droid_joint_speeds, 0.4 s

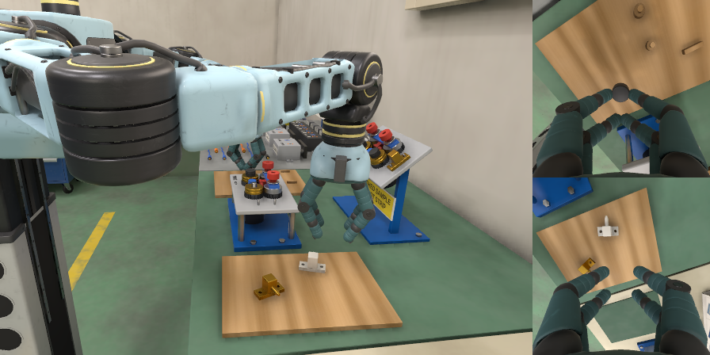R joints 81 58 -78 97 86 -94 59, 496 -288 136, 1 0 -100, 94 -35 0, 31, tips 19 -23 131, 19 24 131, -19 23 131, -19 -23 131. L joints 82 59 -92 118 82 -84 -148, 414 210 74, 0 0 -100, 89 -46 0, 18, tips 19 16 130, 19 -18 131, -19 -6 127, -19 6 127. Torso joints 728. Base. Camera 308 -759 392, 16 93 -34, 99 -16 3

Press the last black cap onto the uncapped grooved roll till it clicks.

[0.00, 0.00, 0.00, 0.00, 0.00, 0.00, 0.00, 0.73, 0.000, 0.000, 0.000, 0.000, 0.000, 0.000, 0.000, 0.000, 0.000, 0.000, 0.000, 0.000, 0.23, -0.84, 0.23, -0.20, 0.30, -0.34, 0.43, 0.97, 0.000, 0.000, 0.000, 0.000, 0.000, 0.000, 0.000, 0.000, 0.000, 0.000, 0.000, 0.000, 0.001, 0.000, 0.000, 0.000]
